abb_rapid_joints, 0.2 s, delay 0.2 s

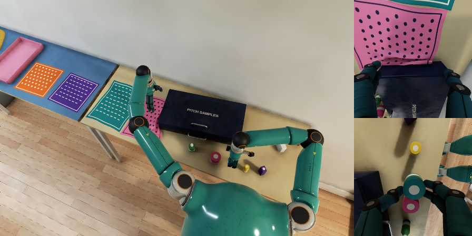R joints 121 35 -73 119 -82 90 110, 332 35 100, 1 0 -100, -100 -2 -1, 37, tips 0 -26 145, 12 29 147, -12 27 147. L joints 109 83 -82 48 -68 94 -14, 570 527 122, 0 -17 -98, 100 -8 1, 126, tips 0 75 146, 12 -74 146, -12 -74 146. Torso joints 381. Base. Camera -173 132 1329, 47 17 -87, 27 -96 -4
T_ROB_R: MoveAbsJ [121.3,35.4,-72.5,119.3,-81.5,89.5,109.5], vmax, fine, tool0;
T_ROB_R: g_MoveTo 36.8;
T_ROB_R: Set_thumb [0.0,-26.1,144.8];
T_ROB_R: Set_index [11.5,29.0,146.8];
T_ROB_R: Set_middle [-11.5,26.7,146.8];
T_ROB_L: MoveAbsJ [108.8,82.8,-82.1,48.1,-68.1,93.8,-14.0], vmax, fine, tool0;
T_ROB_L: g_MoveTo 126.1;
T_ROB_L: Set_thumb [0.0,74.9,145.8];
T_ROB_L: Set_index [11.5,-73.8,146.4];
T_ROB_L: Set_middle [-11.5,-73.8,146.4];
Set_torso [381.4];
Set_base [0.0,0.0,0.0];

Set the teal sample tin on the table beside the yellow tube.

T_ROB_R: MoveAbsJ [117.1,34.0,-76.9,120.2,-88.0,86.6,113.4], vmax, fine, tool0;
T_ROB_R: g_MoveTo 21.9;
T_ROB_R: Set_thumb [0.0,-17.0,142.5];
T_ROB_R: Set_index [11.5,19.4,144.5];
T_ROB_R: Set_middle [-11.5,20.5,145.6];
T_ROB_L: MoveAbsJ [108.8,83.0,-82.2,48.6,-68.4,93.5,-13.7], vmax, fine, tool0;
T_ROB_L: Set_thumb [0.0,75.5,146.0];
